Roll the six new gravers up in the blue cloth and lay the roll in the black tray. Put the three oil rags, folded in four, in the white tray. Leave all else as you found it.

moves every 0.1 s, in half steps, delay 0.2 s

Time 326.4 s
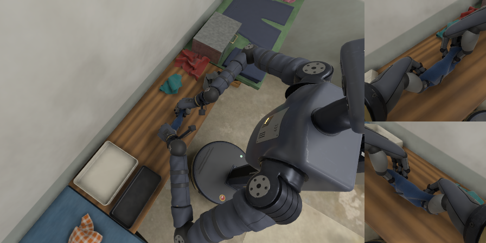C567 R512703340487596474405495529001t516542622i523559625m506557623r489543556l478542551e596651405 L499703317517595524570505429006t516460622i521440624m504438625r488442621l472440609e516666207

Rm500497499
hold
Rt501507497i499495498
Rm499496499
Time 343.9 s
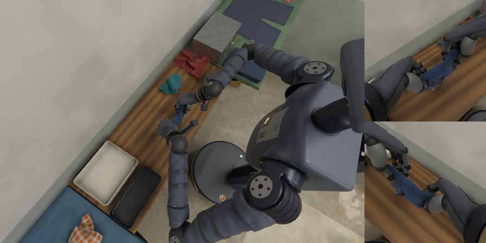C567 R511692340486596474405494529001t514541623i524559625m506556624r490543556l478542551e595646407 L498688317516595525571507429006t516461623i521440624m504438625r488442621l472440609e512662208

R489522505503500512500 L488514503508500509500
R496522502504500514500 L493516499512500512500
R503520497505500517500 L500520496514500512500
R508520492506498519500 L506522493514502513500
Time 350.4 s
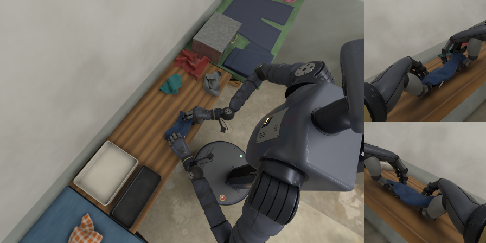C567 R522708333434574486425437518036t515521623i524571625m506571626r490541566l479539559e623671396 L508708310481573565551564443031t515476624i521430625m504430625r488429621l472428609e560677192

R517500493t500488501i500505500m500505500 L509496492500504500500i500497500r500497500
R518498492499496498500t500488501i500504500 L511496491500504500500t500506500i500495500m500495500r500495500l501495500
R520498491499494498500t499487500i500504500m500504500 L512494488500504500500t500503500i500497500m500497500r500497500
R525494492502494499500t499487500i500504500m500504500 L515488485498506501500t500506500i500495500m500495500r500495500l500495500
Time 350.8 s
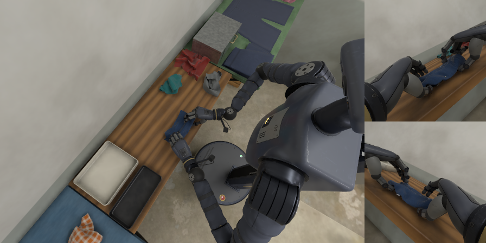C567 R525707332435574484424437517048t516515624i524577625m506577626r490541566l479539559e625670397 L511707308483573566549564441043t515482624i521424625m504424625r488424621l472422609e560675189

R527488493504492500500t499487499i500504500m500504499 L518484481497510503500t500503500i500497500m500497500r500497500l500497500
R522484499504488500500e508476523 L511482480497512503500t500505500i500495500m500496500r500496500l500496500
R515480509506486498500i500502500m500502500 L499478483496512502500m500497500r500497500
R511474519505484496500t500505501 L488474481494516502500m500497500r500497500l500498500
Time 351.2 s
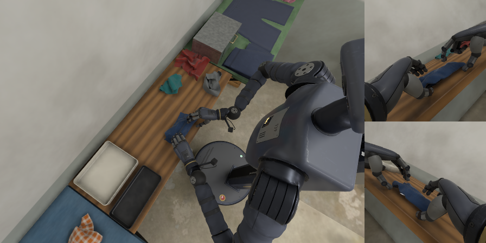C567 R530705330436575482423437511063t515504624i524581625m506581625r490541566l479539559e628667400 L514704305485574566545564438051t515486624i521420625m504420625r488419621l472417609e557669184

R510470528506480493500t500503501 L479472476491520504500t501502500i500498500m500498500l500498500
R511468537507478491500t500508501i500498500m500498500r500500499l500500499 L473470472488522503500i500499500
R512470538507476491500t500502500i500501500m500501500r500500501l500500501 L471470473488524503500i500499500m500499500r500499500
R512476538508476492500t500505500i500499500m500499499r500499500l500500499 L471478473489524505500t500501500m500499500
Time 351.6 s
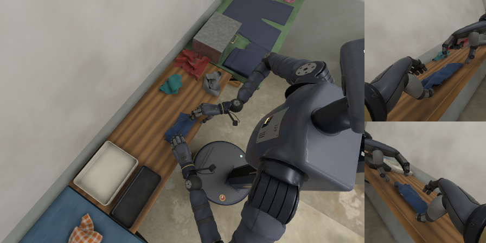C567 R533699335442578477420440498064t515504624i524583625m506583625r490541566l479539559e631655409 L511698300492577563534561429058t515490624i521417625m504417625r488416621l472414609e539654177

R509484537508476492500t500502500i500502500m500502500r500500501l500500501 L471484473491524504500
R505492537508474494500i500502500m500502500 L468490477492526506500
R501498537509472496500 L463498481492528508500
R495500539510470498500 L460500482492530508500
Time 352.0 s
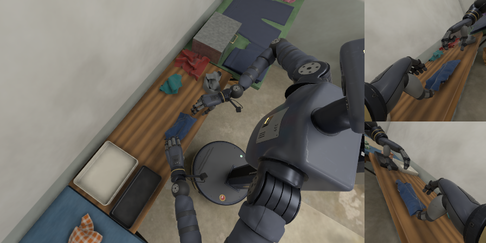C567 R535695343451583473419446479059t515509624i524583625m506583625r490540566l479539559e634642415 L505694294501582557518556419059t515490624i521416625m504416625r488416621l472413609e523635176

R490500543511468500500 L456498484493530509500
R489500541509470501500 L458500488495530509500
R492500536508472499500 L461500491497528508500
R492500527506478499500 L469500494497522508500
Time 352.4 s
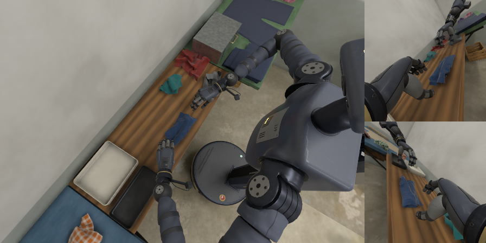C567 R534695352459586469426449456061t515509624i524584625m506584625r490541566l479539560e633635418 L496693290507585552496552415060t515491624i521416625m504416625r488416621l472413609e516630180

R493500518504484500500 L477500497498514505500
R496500511 L488498498499508503500
hold
hold
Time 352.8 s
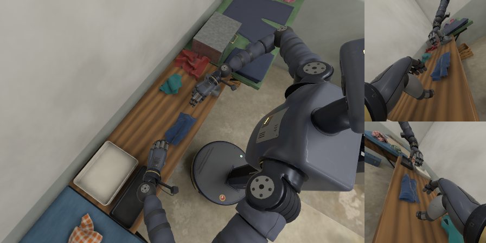C567 R533695358464587467433451444061t515509624i524584625m506584625r490541566l479539560e631633418 L490694288511587549481550416060t515491624i521416625m504416625r488416621l472413609e513632183

hold
hold
Lt500503500i500496500m500498500r500501500
Lt500509501i501489501m501493501r500516495l500505501
Lt500516500i502486501m501485501r501537478l504529495
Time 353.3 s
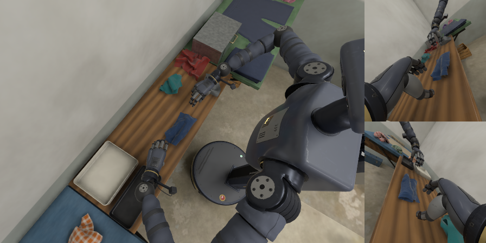C567 R533695358464587467433451444061t515509624i524584625m506584625r490541566l479539560e630633418 L490694288511587549480550416061t515491624i521415626m504415625r488416621l472413609e513632183

Lt500517499i503483499m502482500r502539459l507548473
Lt500513498m502485499r502526457l505538456
Li501494498r501509471l502517459
Ll500500478
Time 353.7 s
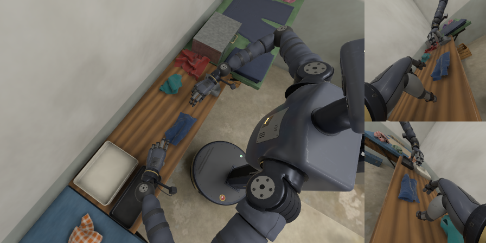C567 R533695358464587467433451444061t515509624i524584625m506584625r490541566l479539560e630633418 L490693288511587549480550416096t515510624i524397625m506397626r489459582l479460584e513632183

Ll500499491
Rt500501500i500499500 Lt500498501i500501500m500503500r500499495
R497502499501498502500t500506500i500497500m500497500r500500499l500500499 L499500503500502500500t500495501i500502500m500502500l501500497
R495504498499498503500t500502500i500498500m500498500l501500500 L498500505500504500500t500497501i500502500m500503500l501500499
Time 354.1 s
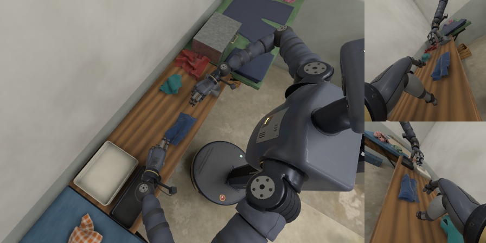C567 R533695358464587467433451444060t515509624i524584625m506584625r490541566l479539560e630633418 L490693288511587549480550416096t515512623i524397625m506394625r490460569l478461561e513632183

R492508497497498503500t500504500i500498500m500497500l500500499 L494502507502508499500t500495501i500497499m500501500
R492510497497496503500t500501500m500499500l501500500 L493502509502510499500t500492502i500498499m500503500r500500498l500500499
R490510498497496503500t499500500 L494502511502512499500t500496500i500498499m500505500r501500500l500500501
R488510497498498505500t499500500r500500501 L495502513500514500500t500497500i500499499l500500501
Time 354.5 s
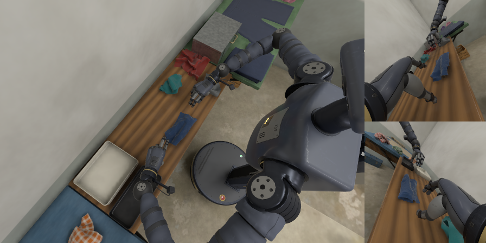C567 R531697357463586465436449443054t515513624i524582625m506582625r490541566l479539559e630637417 L489694290514586549476551417091t515505625i523402627m506397625r490460566l479461559e512634185

R489510494498496505500i500499500m500499500 L495502513500514500500t500499499i501497498m500505500r500500501l500500501
R489512494497496503500t501500500m500499500 L494502516502516499500t500497500i501500498m500505500
R487512495497496503500t501505500i500498500m500498500r500500499 L492504517504518498500t500497500i501503498m500505500
R487512495498496505500t500502500i500498500m500498500r500499500e493528488 L493506518504518498500t500496500i500504498m500505500
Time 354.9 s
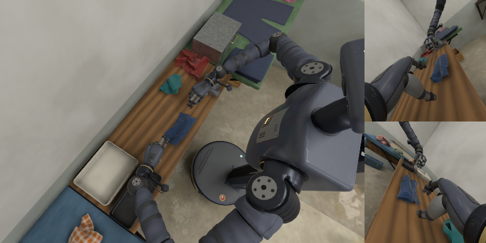C567 R528699356461584462439445442053t515513624i524581625m506581625r490540566l479539559e628641416 L488694293520586548466552421083t515502625i524404627m506403625r490460566l479461560e508638191

R486512493t500504500i500497500m500498500r500500499e493528488 L493504518502520499500t500496500i500501499m500505500
R488514492499498503500t500501500m500498500r499500500e490520491 L494504518501520497500t500497500i500504500m500505500
R488512492497498503500t500504500m500498500 L495506519501520497500t500497500i500505500m500505500
R491510493497498503500t499500500i500499500 L495506519502522499500t500497500i500505500m500505500
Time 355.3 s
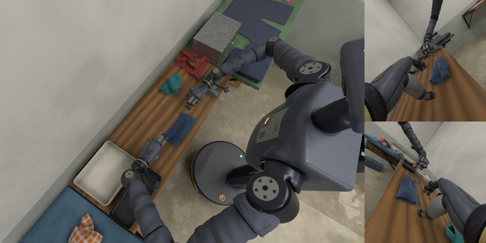C567 R525702354460582460442443442047t515517624i524578625m506579625r490540566l479539559e626647413 L487695296528584546456554428073t515497625i524408625m506410625r490460566l478461560e504643200

R490510491t500499500m500499500 L495506519504522498500t500497500i500505500m500505500
R490510491499498503500t500500499 L494508522504522498500t500497500i500505500m500505500
R489510489t501500500i500499500m500499500r501500500 L495514524503524497500t500497500i500505500m500504500
R488510488498498501500 L496516526503528497500t500493500i500505500m500505500
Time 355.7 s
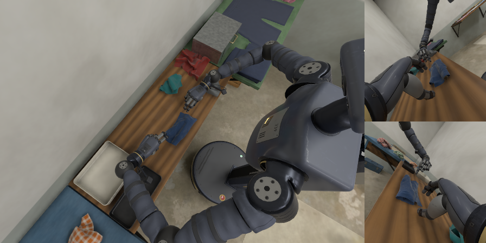C567 R523704352458580458444441442045t515517624i524577625m506577625r490540566l479539559e624650412 L486697301538582542444557440062t515493625i524416625m506417625r490460566l478461560e500647211

R489512489498498501500t500505500i500497500m500498500r500500499l500500499 L497522528503532497500t500496500i500504500
R491510489t499500500i500499500m500499500r499500500l499500500 L497528529504532494500t500493500i500505500m500505500
R491510489498500501500t500504500i500498500m500498500l499500500 L502528530502526495500t500496500i500504500
R492508491499500503500t500499500m500499500r500500501l500500501 L507526525501520497500t500496500i500505500m500504500
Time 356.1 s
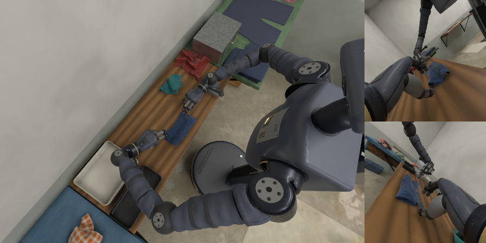C567 R520706350458580456445440442041t515520624i524575625m506576625r490540565l479539559e621653410 L486702306549580535435561454052t515488625i524421625m506421625r490460566l478461560e496652231

R494504492499500503500 L512526519500514500500t500496500m500503500
R495502493t500499500 L517524510500508500500t500496500
L512514503t500496500i500502500m500502500r500500499l500500499
Li499500500m500501500r500501500
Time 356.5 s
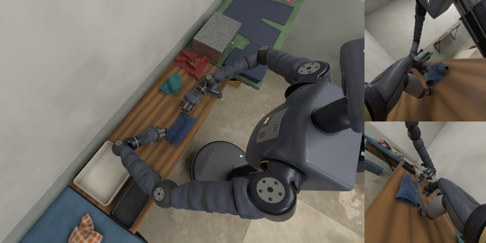C567 R519708348458579456446439442040t515519624i524574625m506575625r490540566l478539560e619655408 L488707311554579530431562462042t515483625i524426625m506425625r490460566l478461560e497654243

Li500499500m500499500r500501500
Lt499501500i500499500m500499500r500500501l501500500
Lr500499500
R497500497 L503500503
R495500493 L507500506
R493500494t500499500 L508500508
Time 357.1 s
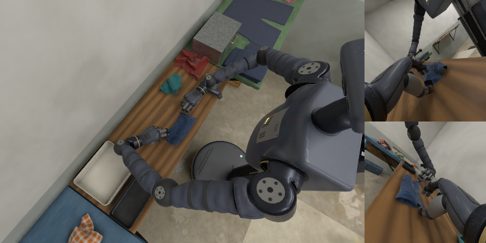C567 R519708348458579456446439442040t515520624i524574625m506575625r490540566l478539560e619655408 L489708311554579530431562462039t515480625i524426625m506425625r490460566l479461559e497654243

R493500494 L509500507500502500500t500502500
R493500494 L510500509
R495500493 L509502507
R495500493 L509502507
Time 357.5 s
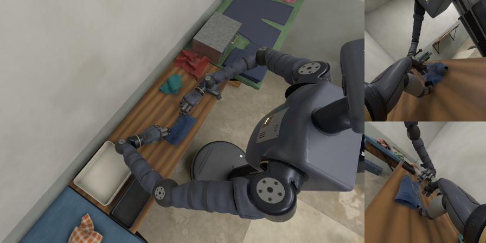C567 R517708346458579456446439442040t515519624i524574625m506575625r490540566l478539560e617656408 L491708312554579529431562463040t515480624i524426625m506425625r490460566l479461559e497654243

R492500492t500501500i500499500 L509500507500502500500t500499500i500501500m500501500
R492502492m500499500 L511500506t500501500
R492502492 L511500506
R495500493t500501500i500499500 L511500504t500499500i500501500m500501500
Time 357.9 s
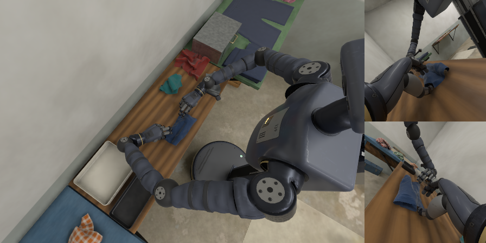C567 R516708345458579456446439442040t515520624i524574625m506575625r490540566l478539560e616656407 L493708314554579529430561463039t515480624i524426625m506426625r490460566l479461559e497655243

R494500492m500499500 L510502502t500499500
R492500492 L510502502500502500500
R492500492 L511500504
R493500494t500504500i500497500m500498500r500500499l501500499 L512500503t500496499i500503499m500503499r500500499l500500499
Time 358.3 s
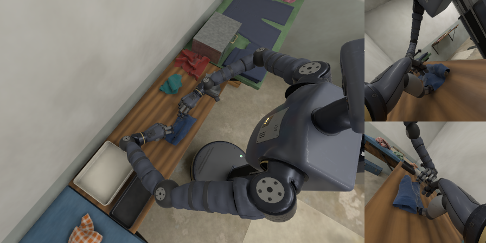C567 R514708343458579456446439442037t515521624i524573625m506573625r490540566l478539560e614657407 L495708315554579529430561463037t515479624i523427625m506427625r490460566l479461559e497655242

R493500494t500509499i499495499m500496499r500500497l501500497 L512502502t500492499i500504499m500504499r500500497l500500497
R495500493m500496499 L512502502t501491499i500504500m500504499
R495502493t500498500i500501500m500500501r500500501l500500501 L510500502t500495500i500502500r500500497l501500497
R494502496m500502501l500500502 L507500501500502500500t500505501i500498501m500498501r500500502l500500502
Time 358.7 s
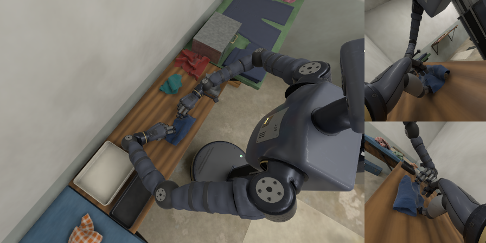C567 R513708342458579456446439442028t515526624i523569625m506570625r490540564l479539558e612657406 L498708315554579528430561464030t515475624i523430625m506430624r490460564l479461557e498656241

R497500497 L504500500t499508501r500500502l500500502
hold
Lt500502500r500500501l500500502
Lr500500501
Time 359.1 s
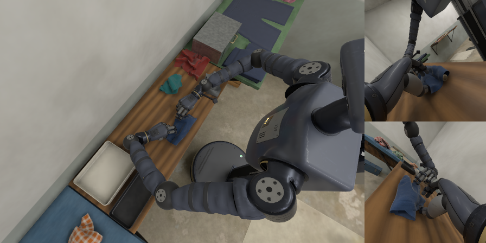C567 R512708341458579456446439442033t515523624i523571625m506571625r490540566l479539559e612657406 L499708316555579527429561464033t515477624i524429626m506429625r490460565l479461558e498656241

hold
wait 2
Lt500502501
hold
R497500499501496497500t500499500i500501500 Lt500499500i500502500m500501500
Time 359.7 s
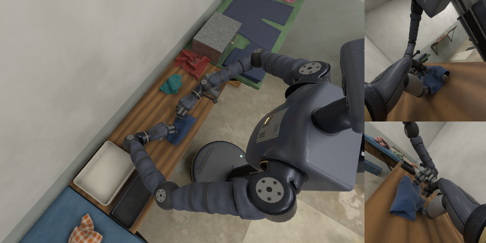C567 R512708341458579456446439442034t515523624i523571625m506572625r490540566l479539559e612657406 L499708316555579528429561464033t515477624i524429626m506429625r490460566l479461560e498656241

R494500496508492492500 Li500501500
R492500492512488488500t500498500i500502500m500501500 Lt500498500i500502500
R490500491518486486500 L497500499t500493499i500503499m500503499r500500499l500500499
R491500493522486484500 Lt501488497i500506498m500505498r500500497l501500497
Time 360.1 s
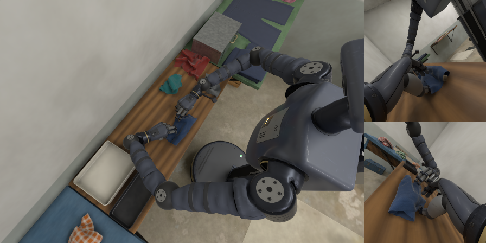C567 R511708340464583457447444436035t515522624i524572625m506572625r490540566l479539559e606652408 L499708316555579527429561464031t515476624i523430626m506429625r490460566l479461560e498656241

R493502494522488484500 Lt501481495i499509498m500509497
R496502495520490485500t500501500m500499499 L497500499t501489497i499505499m500505499r500500497l501499497
R497504497522492484500t500508499i500496500m500495499r500500499l500500499 Lt500500501i500500501m500501501r500500497l500500498
R497504497522492484500t501514498i499493499m500493498r500500497l501500497 L497500499i501499501l500500498
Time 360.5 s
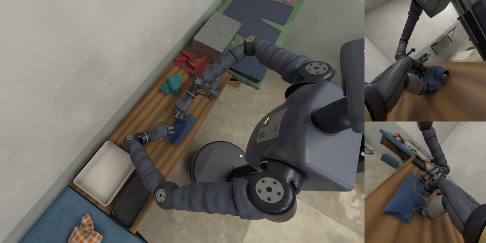C567 R510709339478592469448462424036t515522624i524573625m506572625r490540566l479539559e592638409 L498708315555579528430561464007t516460621i523438624m506437623r490460563l479461557e498656241

R498504496517494488500t502520495i499490498m500490497 L497500499t499503502i500500501m500500501r500499498l500499498
R499504498512498493500t502518495i499490498m500490497r500500497 L497500499t500498500i500503500m500502500
R500502500508498494500t501513496i500492498m500492498r500500497l501500497 L497500499t500495499i500504499m500504499r500499498l500499498
R501500502t500507498i500494499m500494499 L497500499t500495499i500504499m500504499r499499498
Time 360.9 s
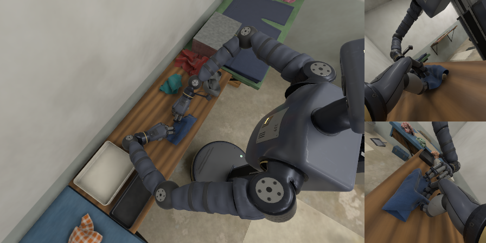C567 R510711339488597481448478418003t517543619i522562623m506560622r490540563l479539556e581627407 L498709315555579528430561464010t516463623i523439625m506437624r490459560l479459554e498656242

R501502502502500499500t500505499i500495499m500496500r500500497 Lt499503502i501502501m500503501r500501506l500502506
R503502503502502499500t500505499i499495500m500496500r500501497l500500498 L497502499t499503502
R503500501502500499500t500506498i499494499m499495499 Li500502501m500502501
R501502502t500508497i499493498m499494498r500501498l500501498 Lt500501500i499500500m500499500
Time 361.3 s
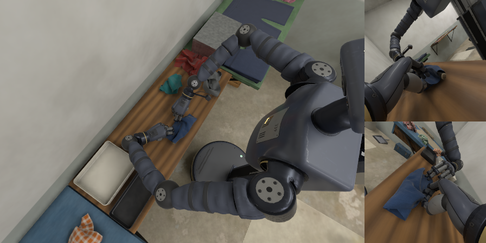C567 R510711340489598483448480417000t517545619i523559623m506557622r490540560l479539554e580625406 L497709315555579528429561464007t515463624i524441625m506441625r490460564l479461558e498656242

R502502504502500499500t500509497i500492498m499493498r500501498 L499500498t501492497i499505498m500504498r500500499l500499499
Rl500501499 Lt502483494i499508497m500508497r500500497l501500497
R503500501m500494498r499501499l500501499 Lt502479492i498510496m499510496l501500497
Rt501511496i498492497m500493497r499501499 L500502500r500500497l501499497
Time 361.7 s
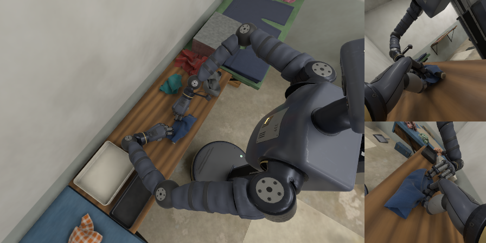C567 R511711340489598484448481417000t517545620i523558624m505555623r490541557l479540552e580624406 L497709315555579528429561464000t516458622i523445624m506444624r491460564l479461558e498656242

Ri498491497l500501499 Lr500500497l501500497
Rm500493497r500501499 Li499509497l500500498
Rt501512495r500501499 Lm500507497r500500497l500500498
Rm500493497 Li499510497l500500498
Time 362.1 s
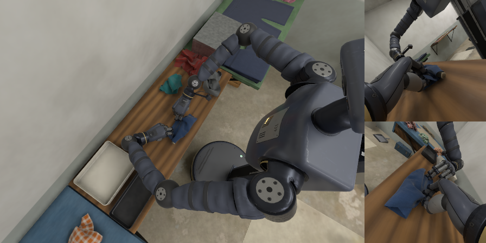C567 R511711340489598484448481417000t517545621i523558625m506555623r490542556l478541551e580624406 L497709315555579528429561464000t515456622i523444625m505445624r491460561l479461555e498656242

Lr499499497l500499498
Rm500492497 Lt502485493l500499498
Ri498490497 Lm500508496
Lr500499499l500499499
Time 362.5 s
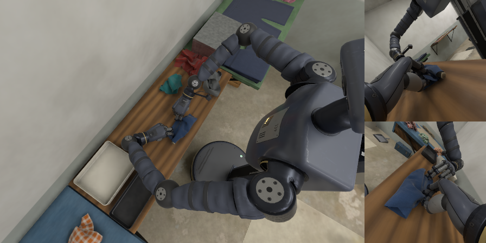C567 R511711340489598484448481417000t517545621i523558625m506555624r490543556l478542551e580624406 L497709315555579528429561464000t515456622i524445625m505445624r490460558l479460552e498656242

Ll500499499
Rt500514494i499489496m499492496 Lr500498499
hold
hold
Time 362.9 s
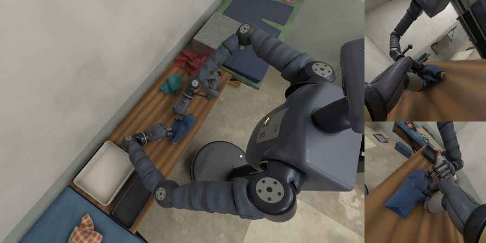C567 R511711340489598484448481417000t517544621i523557625m506554624r490543556l478542551e580624406 L497709315555579528429561464000t515456622i524445625m506445624r490458556l478459551e498656242

hold
hold
hold
hold
hold
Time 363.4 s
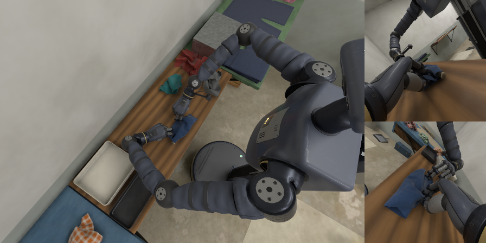C567 R511711340489598484448481417000t517545621i524557625m506554624r490543556l478542551e580624406 L497709315555579528429561464000t515456622i524445625m506445624r490458556l478459551e498656242

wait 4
R503492501 L501492497500498500500
R506484499498500501500 L503486497500496500500
R507478497494500502500 L504480494499494503500
R509474496494500502500 L506476493499494503500
R512474497495500504500 L506476493499494503500
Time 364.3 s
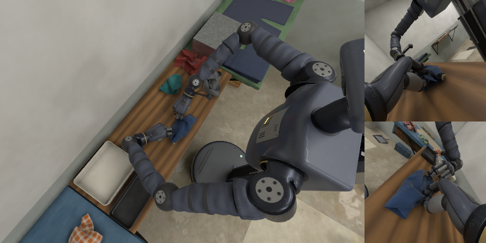C567 R512708340488598482448479417000t517545621i524557625m506554624r490543556l478542551e581623408 L497707314553580529430561462000t515456622i524445625m506445624r490458556l478459551e497655238

R512474497495500504500 L508476492499494503500
R513476494494500502500 L509478492499494503500
R515478494494500502500 L511480489499494503500
R518478492494498502500 L512480488497494503500
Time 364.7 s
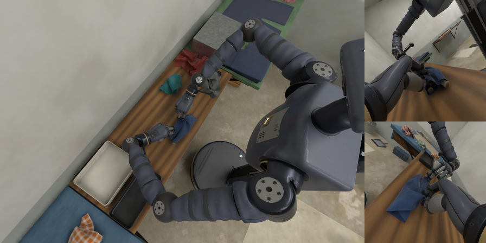C567 R514703339486597478448474418000t517545621i524557625m506554624r490543556l478542551e585621410 L499702313550581530430559459000t515456622i524445625m506445624r490458556l478459551e497653230

R520478491494498502500m500491496 L514480487497496503500
R522478491494498502500 L519480488497496503500
R523480492495498504500 L519480488497494503500
R520482491 L518482486499496503500
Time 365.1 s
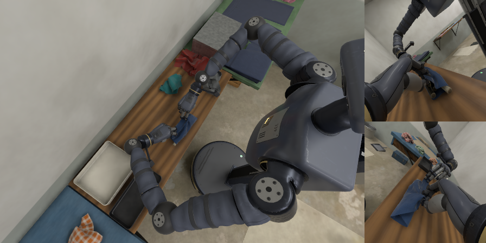C567 R518697337484595474450469419000t517545621i524557625m507554624r490543556l478542551e589620413 L502697311547583530430556455000t515456622i524445625m506445624r490458556l478459551e497651223

R518484492496500502500 L516486487499496503500
R515488494 L511490489
R511494495498498501500 L506492493499498503500
R506498499t500514494 L503496497i497509496
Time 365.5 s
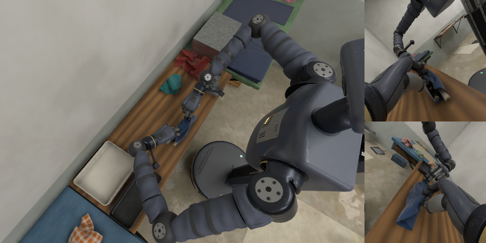C567 R522694334482594472451466420000t517545621i524557625m507554625r490543556l478542551e593619414 L506694308544584531431554452000t515456622i524445625m506445624r490458556l478459551e498648217

hold
R503500501
hold
L498500496
R506500498t500515494 L506504493500496500500
